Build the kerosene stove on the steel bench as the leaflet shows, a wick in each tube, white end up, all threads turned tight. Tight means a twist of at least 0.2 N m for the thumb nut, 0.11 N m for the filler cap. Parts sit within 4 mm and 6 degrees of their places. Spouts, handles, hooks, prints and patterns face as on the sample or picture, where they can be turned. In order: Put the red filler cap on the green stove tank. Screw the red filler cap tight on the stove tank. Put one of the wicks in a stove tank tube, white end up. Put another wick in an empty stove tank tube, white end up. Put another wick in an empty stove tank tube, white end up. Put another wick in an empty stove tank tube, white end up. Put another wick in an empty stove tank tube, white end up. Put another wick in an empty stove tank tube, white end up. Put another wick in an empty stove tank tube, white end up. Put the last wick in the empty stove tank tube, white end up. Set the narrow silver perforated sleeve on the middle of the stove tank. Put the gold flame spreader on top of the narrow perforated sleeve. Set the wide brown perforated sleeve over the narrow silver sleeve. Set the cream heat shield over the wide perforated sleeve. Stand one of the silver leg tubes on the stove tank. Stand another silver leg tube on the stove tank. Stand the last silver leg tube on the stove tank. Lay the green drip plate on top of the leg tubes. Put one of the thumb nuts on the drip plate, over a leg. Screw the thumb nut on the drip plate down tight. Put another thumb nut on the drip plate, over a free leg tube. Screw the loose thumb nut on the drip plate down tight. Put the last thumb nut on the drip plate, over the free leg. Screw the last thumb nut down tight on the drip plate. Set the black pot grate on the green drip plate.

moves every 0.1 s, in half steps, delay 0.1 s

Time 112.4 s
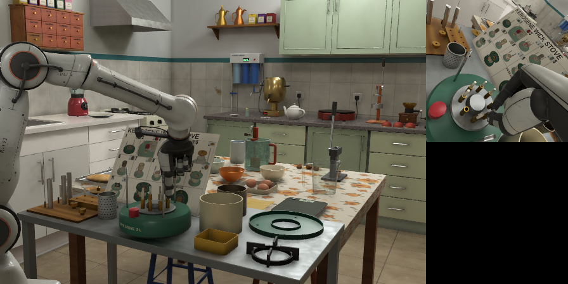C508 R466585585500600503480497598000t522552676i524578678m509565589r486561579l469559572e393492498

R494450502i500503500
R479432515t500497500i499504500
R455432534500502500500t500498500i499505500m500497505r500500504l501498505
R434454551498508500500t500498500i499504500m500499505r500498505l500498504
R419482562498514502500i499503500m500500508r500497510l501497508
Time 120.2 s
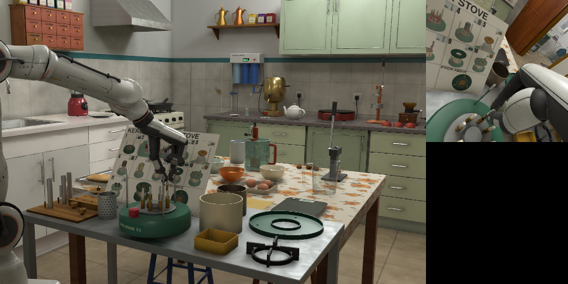C508 R465576593504600502585496553000t521554676i524577678m509564589r486561579l469559572e377490488

R500508498
R500506498
R500506500
R500508500
R500508500
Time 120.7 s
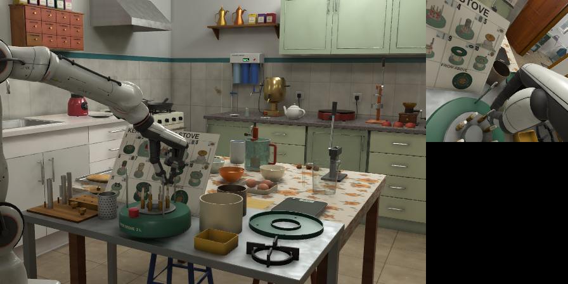C508 R465578593504600502585496553000t522555677i524577678m509564589r486561579l469559572e377490489

R500508498
R500510498
R500496500
hold
hold
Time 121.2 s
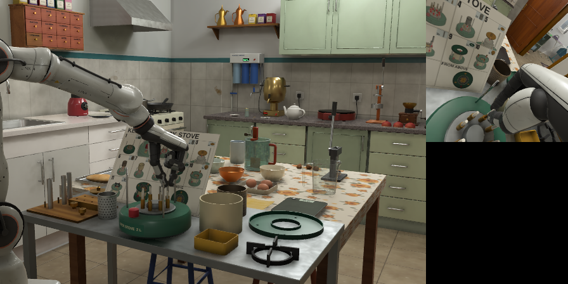C508 R465579592503600502585496552000t522554677i524577678m509564589r486561579l469559572e377490489

hold
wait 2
R498500498
R498504498
R498508498
R498512498
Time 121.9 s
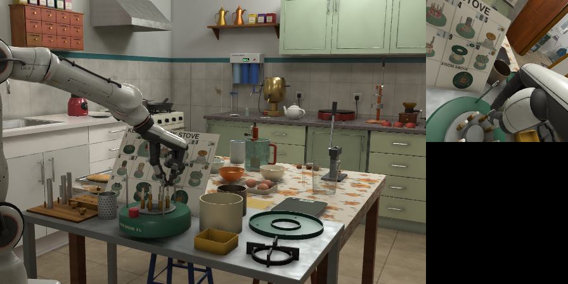C508 R465579593504600502585496553000t522555677i524577678m509564589r486561579l469559572e377490489

R498516498
R498518496
R498518496
R498516498
R498516498
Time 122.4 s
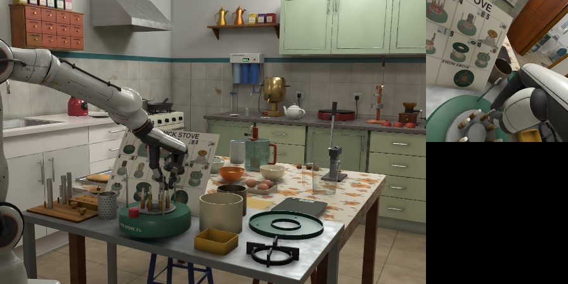C508 R465582592504600502585496553000t522555677i524577678m509564589r486561579l469559572e377490489

R498518498
R500518498
R500518498
R498518498
R498514498
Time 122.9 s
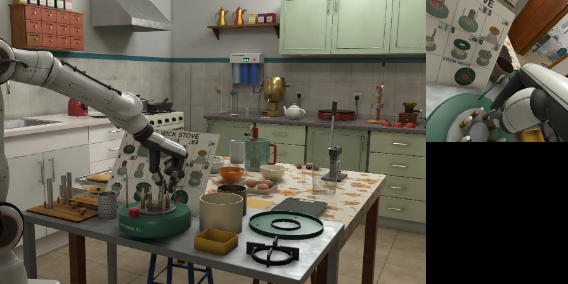C508 R465585592504600502585495553000t521555677i524577678m509564589r486561579l469559572e378490490

R498512498
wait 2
R498514498t502509497i501490497
Rt500502500i500498500
R498512498t500499500i500501500
R500504498t500498500i500501499
R498478498t500498500i500501499
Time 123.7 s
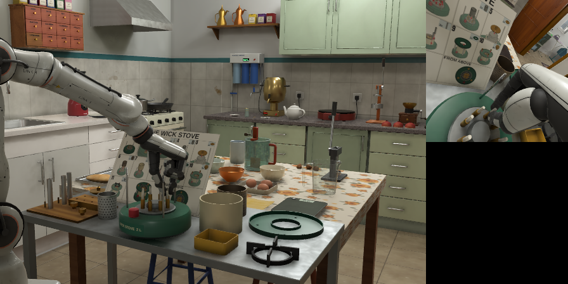C508 R465586592504600502585496553000t521553677i523579679m509564589r486561579l469559572e378490490

R498452498t501498500i500502500
R498424500t500493500i499508500m500498504r500498503l501498503
R496408504t500488500i498513500m500499505r500496505l500498504
R485400515496502498500t500484500i498516500m500498510r500497508l501498508
R471412531488504497500t500483500i499517500m499500507l501499507
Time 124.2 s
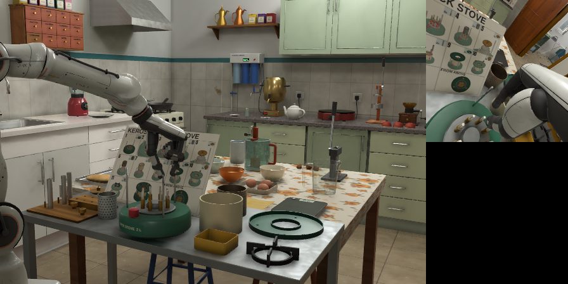C508 R464569593504600502585495552011t521543677i522589678m510563594r486558584l469557575e376490487

R454450554480508493500t501483500i500517500m499501506l501499503
R441490571472512491500t500483500i500517500m500500503r500500503l500500502
R437528577468512489500t500489500m500500503r500500503l500500503
R443554573467512487500m500499504r500500503
R453576560468512489500r500500503l501500502
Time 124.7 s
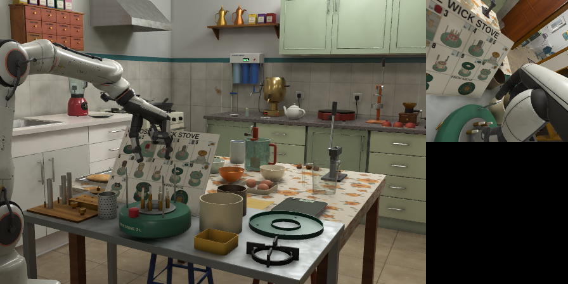C508 R450565609513596477590499544048t521519677i521614678m509562603r486557591l469556583e382492506

R462590548471512489500r500500503l501500502
R475598529480508493500
R485602517490504496500
R494602506
R498598502
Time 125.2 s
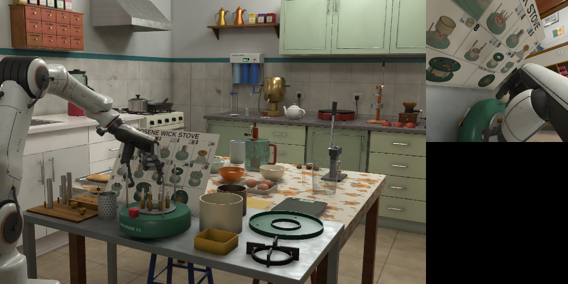C508 R444588616516590460593500537048t521518677i521614678m509562605r486557594l470556585e384499525

R500578498
R500552498
R500524498
hold
hold
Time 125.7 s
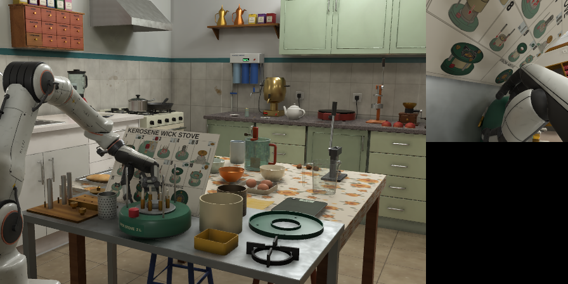C508 R443603616516590461593500538048t521518677i521614678m509562605r486557594l470556585e385502531

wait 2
R502500498
R502504496
R502508494
R502510494
R502510494
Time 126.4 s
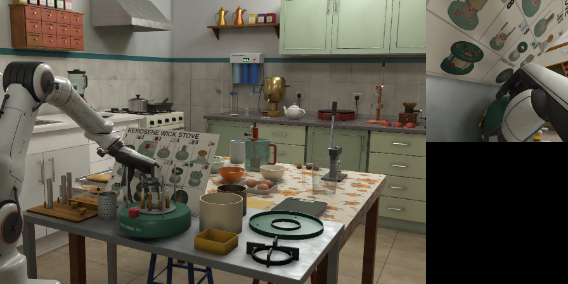C508 R444605616516591461593500538048t521518677i521614678m509562605r486557594l470556585e385502531

R502510494
R502508492
R502506492
R502502490
R503498488
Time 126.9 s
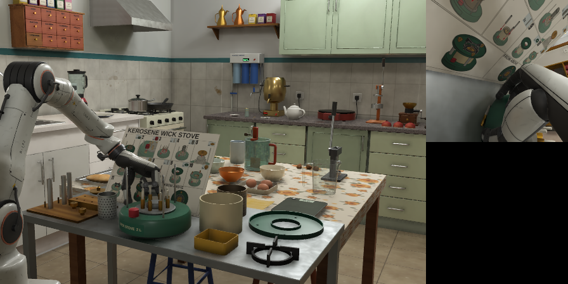C508 R444607614516591461593500538048t521518677i521614678m509562605r486557594l470556585e385502530

R503498486
R505500486
R505500484
R507500482i498500500
R507500482
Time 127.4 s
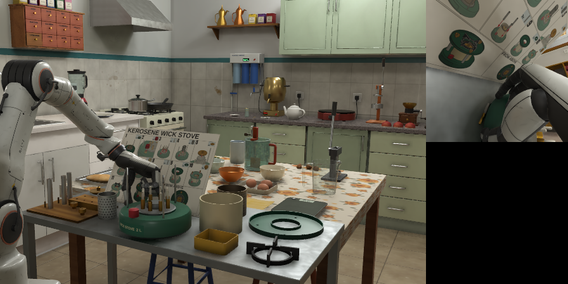C508 R445607613516591462592500538048t523518677i523615678m509562605r486557594l470556585e385501528

Rt496500499i497499499
hold
Rt495500499i497498499
Rt495501500
hold
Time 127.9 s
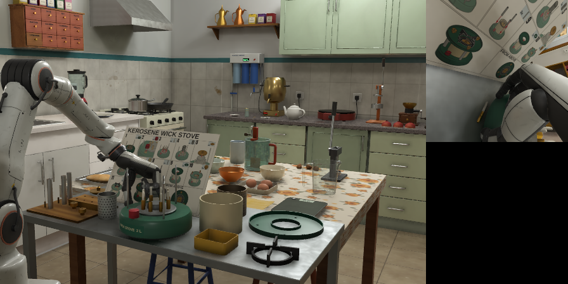C508 R446607611516591461592500538049t523518676i521615678m509562605r486557594l470556585e385500527

hold
Ri498497500
R502498494t496501500
hold
R498500498500504500500t498505500i500499500
R490502508500510500500t500505500i501495500r500500499l500500499
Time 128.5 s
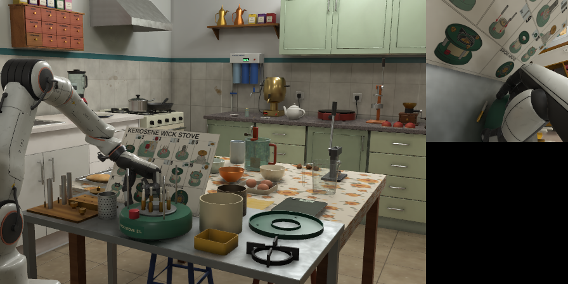C508 R446607611516591461592500538049t521518677i520615678m509562605r486557594l470556585e385500527

R485506517498514500500t502510499i502489499m500500496r500500496l500500496
R489512513t502516498i502482498m500500495r500500496l501500496
R494512504t501499500i500501500m500500499r500500499l501500500
Rm500500503r500500503l500500503
hold
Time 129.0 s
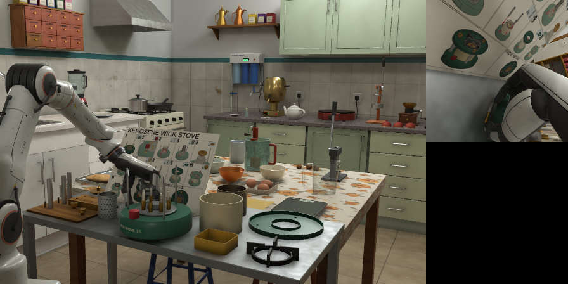C508 R443610613513590459595500531029t522532675i522601677m509562601r486557590l470556582e385503533

R502498498m500500503
R500500498
R500502498m500500501
R500506498
R500510498
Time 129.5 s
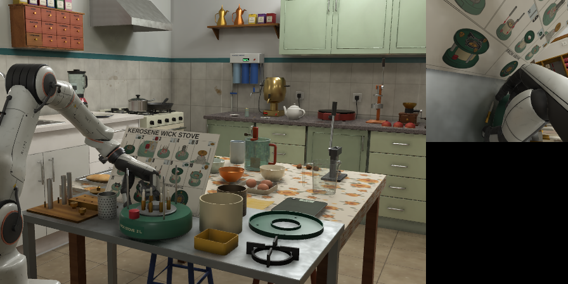C508 R443610613513590459595500532042t522523676i521610678m509562606r486557593l470556585e385503533

R500512498
R500498496
Ri501500501
hold
hold
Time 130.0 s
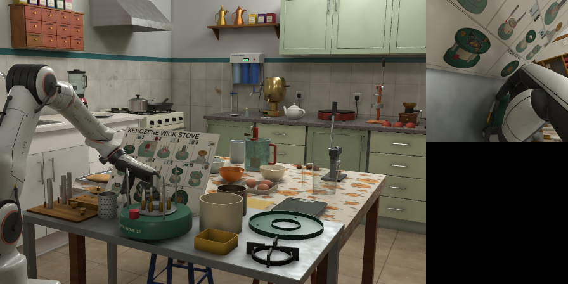C508 R443611613513590459595500532042t521523676i521610678m509562606r486557593l470556585e385503533

hold
hold
R500498500500492500500t500505501i500495500
R500498500500486500500t500506501
Rt500506500i500494500
R500498498502496500500t501506500i500494500
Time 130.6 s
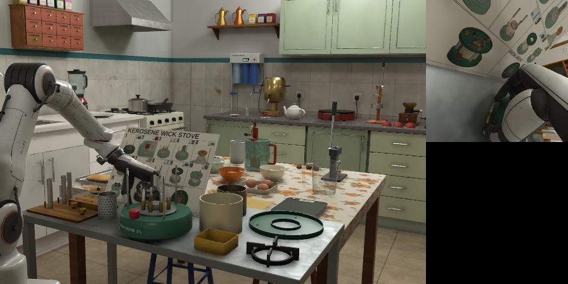C508 R443611613516590460593500537035t521527677i522606678m509562606r486557593l470556585e385503532

Rt501506500i500494500
Ri500494500
Rt500505500i499494500
Rt500506500i499493500
Rt500503499i500497499
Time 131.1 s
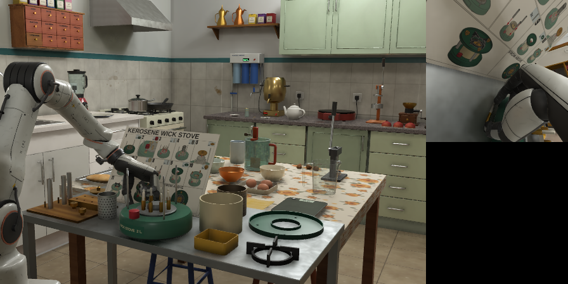C508 R443610613516591461592500538025t521533677i521598679m509562606r486557593l470556585e385502531

Rt501505498i501494498m500500496r500500497l501500497
R500496498m500499495r500500496
R500494498t501505499i501495499m500500495r500500496l501500496
R500492498i500497500m500500495r500500496l500500496
Rm500500495r500500496
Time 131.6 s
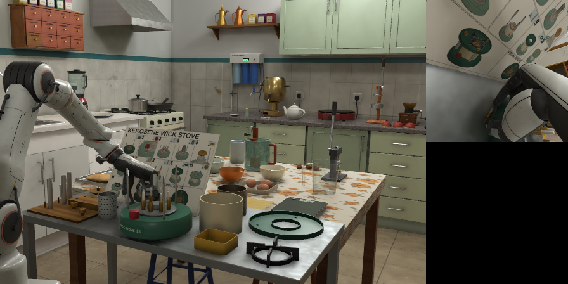C508 R443610613516591461592500538015t522540675i522591677m509562599r486557589l470556580e385502531

Rm500500496r500501496l500501497
Rt499498501i499501501m500500508r500500507l500499506
Rt499501501i499498501
Rt500502501i500497500
Rt500504501i500494500
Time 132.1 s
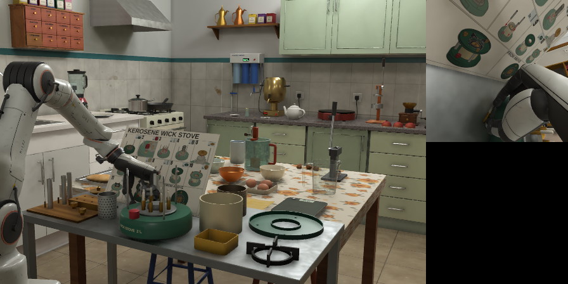C508 R443610613516591461592500538015t521540676i521590678m509561604r486557593l470555584e385502531

Rt500505500i501494500
Rt500505500
Rt500506500i501494500
Rt500505500i500495500
Rt500505500i500494500
